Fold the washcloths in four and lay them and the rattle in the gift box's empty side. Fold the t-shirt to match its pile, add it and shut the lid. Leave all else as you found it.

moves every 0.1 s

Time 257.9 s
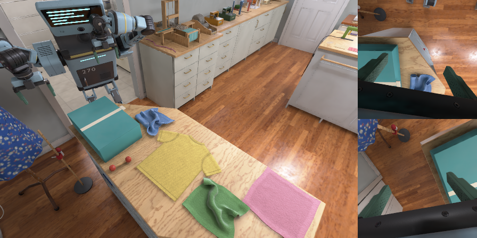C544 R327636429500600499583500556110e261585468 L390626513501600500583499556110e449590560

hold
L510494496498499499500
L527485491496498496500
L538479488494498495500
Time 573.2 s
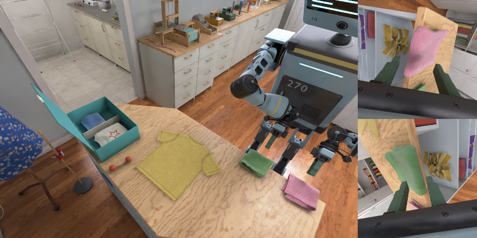C544 R617689391448565445545576547036e577616427 L654690355447565445455424453066e731634327

R502517502496500504500 L502517502495500504500
R500511500498500502500 L500510500e498504502
Le498499499
hold
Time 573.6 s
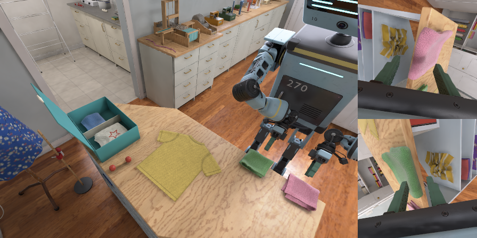C544 R617693392446561443542579544036e580621426 L654693355446562443457421455066e731637329

R500501500 L500501500500500500500
L500500500
hold
R500500500500500500532
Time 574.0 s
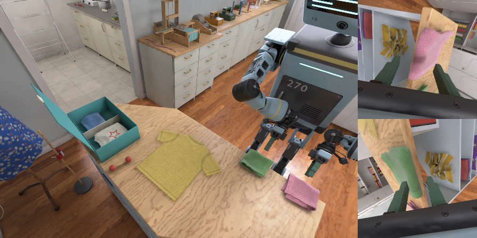C544 R617693391446562443543579545038e580621426 L654693355446562443457421455066e731638329

hold
hold
hold
hold
R498502499 L499501498
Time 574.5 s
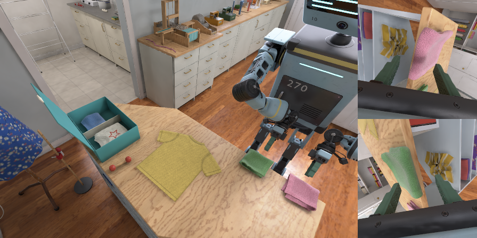C544 R617693392446562443542579545068e580621426 L654693355446562443457421455066e731638329

R497503497 L497503496
R495505495 L495506495
R494507494e500498499 L495508494
R494507494 L495508494
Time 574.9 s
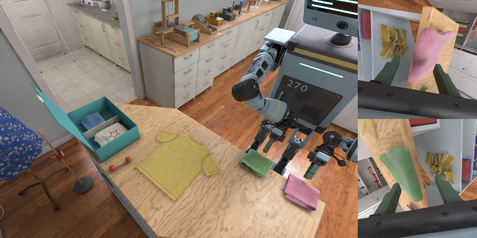C544 R615695390446562443543579545068e580621426 L652696353446562443457421455066e730638328

R494506494 L494507493
R494507494 L494508494
R494507493 L494508494
R493504493 L493505493
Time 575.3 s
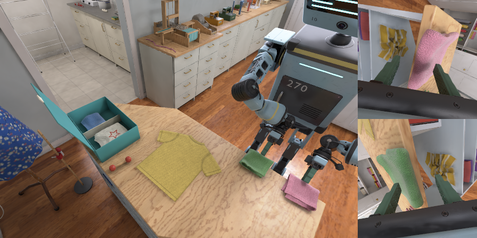C544 R612698387446562443542579545068e579621427 L649699350446562443457421455066e729638329

R492502492 L492502491
R493501492 L492501491
R493500492 L493501492
R493499492 L494499493e496495497
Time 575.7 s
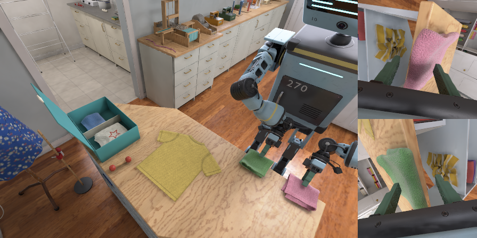C544 R608699383446562443543579545068e578620428 L646700347446562443457421455066e728637328

R494498493 L495497494
R497497496 L497495497
R499496499 L499495499
L500496500
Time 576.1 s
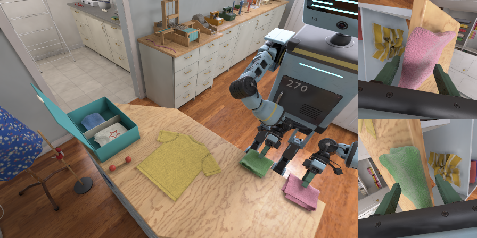C544 R607697381446562443543579545068e577618428 L644698345446562443457421455066e727636327

R500498500
hold
R500500500
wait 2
L499500499
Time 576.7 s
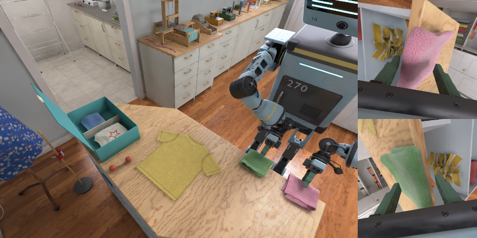C544 R607697381446562443543579545068e577618428 L644697345446562443457421456066e727636327

R499500499 L498500497
hold
hold
hold
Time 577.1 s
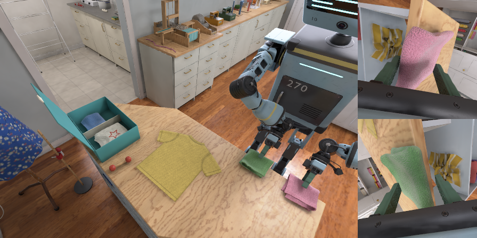C544 R606697381446562443543579545068e577618428 L643697344446562443457421456066e727635327

R500500500500500500494 L500500500500500500494
hold
R500500500500500500494
L500500500500500500494
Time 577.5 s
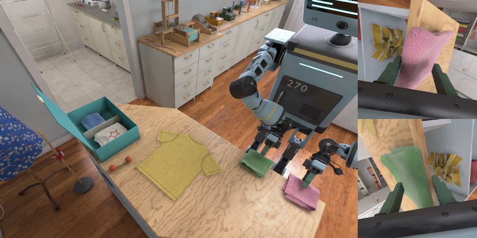C544 R606697381446562443543579545056e577618428 L643697344446562443457421456060e727635327

R500500500500500500494
L500500500500500500494
R500500500500500500494
L500501500500500500494
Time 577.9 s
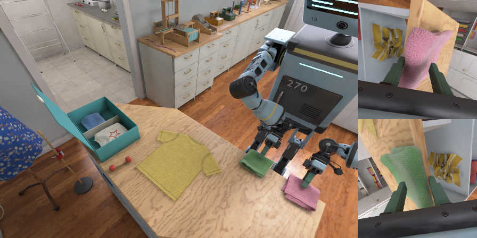C544 R606697381446562443543579545044e577618428 L643697344446562443457421456048e727635327

R500500500500500500494
L500500500500500500494
R500500500500500500494
L500500500500500500494
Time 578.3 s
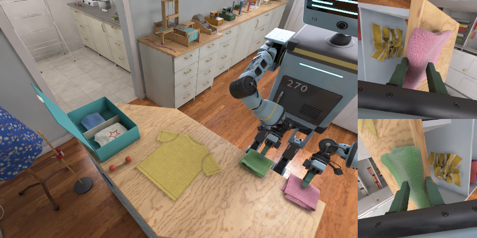C544 R607697381446562443543579545032e577618428 L643698344446562443457421455036e727635327

R500500500500500500494
L500500500500500500494
R500500500500500500494
L500500500500500500494
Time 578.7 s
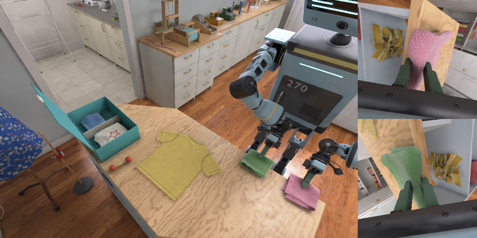C544 R607697381446562443543579545020e577618428 L643698344446562443457421456025e727635327

R500500500500500500494
L500500500500500500494
R500500500500500500495
hold
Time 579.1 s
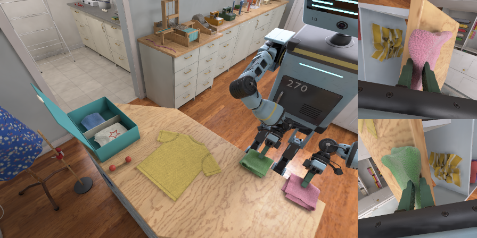C544 R607697381446562443543579545012e577618428 L643698344446562443457421456018e727635327

R500500500500500500496
L500500500500500500494
hold
hold
R500500500500500500497
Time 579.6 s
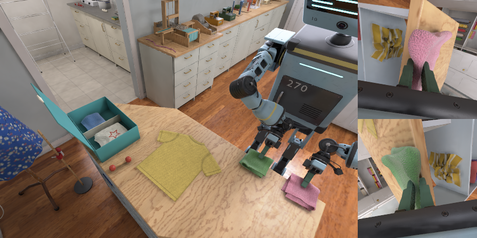C544 R607697381446562443543579545010e577618428 L643697344445561443457421456016e727635327

L500501500500500500494
hold
hold
hold
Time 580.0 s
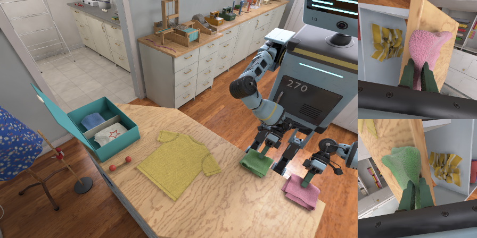C544 R607697381446562443543579545010e577618428 L643698344445561443457421456014e727636327

R497495497501500499500 L498495498502500499495
R494489494503500498500e494485501 L495489495503500498500
R491482491504500497500e491477503 L492483492504500497497
R490478489505500496500e488474506 L491480491505500496500
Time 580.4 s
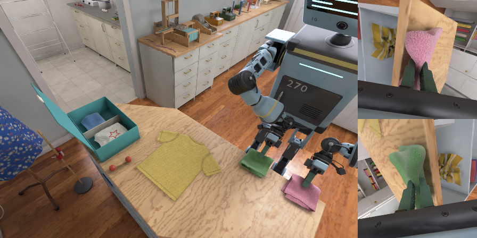C544 R604692379448565445545576547010e574612429 L642693342447565445455424453011e727632325

R490474489505500495500e487472509 L491477490505500496497
R491474490506500494500 L491476491505499495497
R492473491506500494500 L492475492506499495497
R492472491506500494500 L493475493506500495497
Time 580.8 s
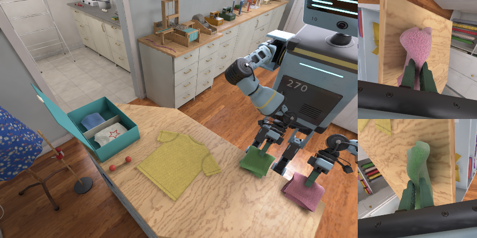C544 R600679374454575452552566554010e569600434 L637681338453574451449432447011e725623322

R492473492507500494500 L493475493506500495497
R492473492507500494500 L493475493506500495497e495478494
R492473492506500494500 L493476492506500495497e495478495
R492474494506501495497 L493476493506500495497
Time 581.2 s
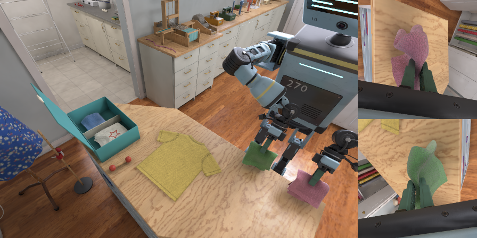C544 R596667371462583460558556560010e565591438 L634670335459581458444441442011e724614320

R489478505504503496500 L491477495506500495497
R485483517502504498500e489485519 L488479498505501495500
R482486523502505499500e488485522 L482481503503503497500
R482486524501505498500e487488524 L478483507502505498500
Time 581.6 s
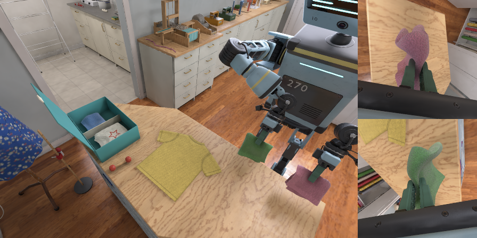C544 R590659378462586465563551558010e561584446 L628661335462585464439448441011e719608319

R483487524501505498500 L477486507502506498500
R483487524502506499500 L477485507501506498497
R482485523501506499500 L477483507501505499500
R483486523501506498500 L477485508501505499500
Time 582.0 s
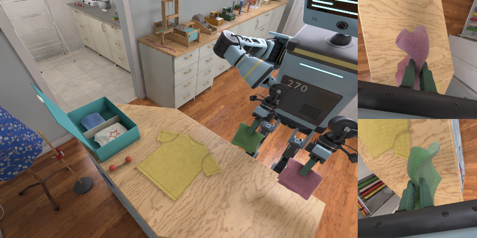C544 R583653388462587469568550554010e555580458 L619655338462587468433450445010e709605320

R483486523502505498500 L477486508501506498500
R483486523502505499500 L476484508501506498500
R483486523501506499500e494490528 L476485508501506499500
R483486523501506499500 L477485508501506499500
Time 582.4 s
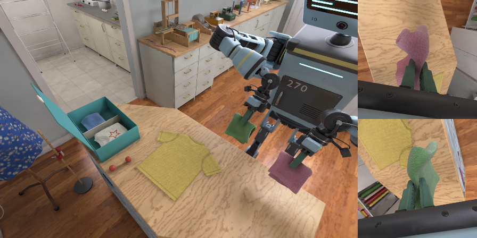C544 R575646399461588474574547548010e552576470 L607648343461588473427453451010e699602321

R483486524501505499500 L477484507501506499500
R483486524501505498500 L477485507501506498500e480489506
R482486523501506498500 L477485508501506498500e480488507
R483486523502506499500 L477484508501506499500
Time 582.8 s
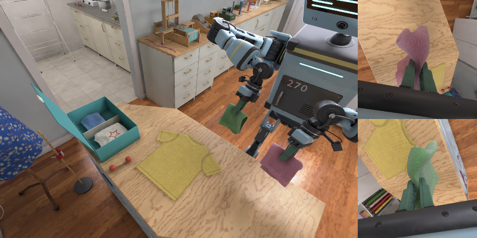C544 R568640410461590478579544543010e550574485 L597641346461589478422455457010e690597324

R483486523502505499500 L477486507501506499500
R484486522501505499500 L478486507501505499500
R487489519501505499500 L482488506501504499500
R490493514501504499500 L487491504501504499500
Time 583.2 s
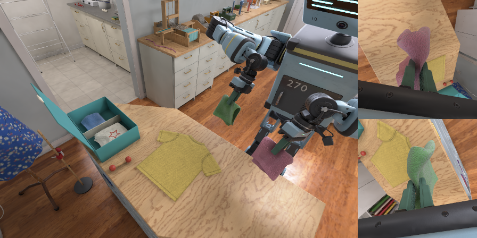C544 R562635419461591482582542538010e550574497 L589635350461590482418457462010e682594328

R495496506 L494495502
hold
hold
hold
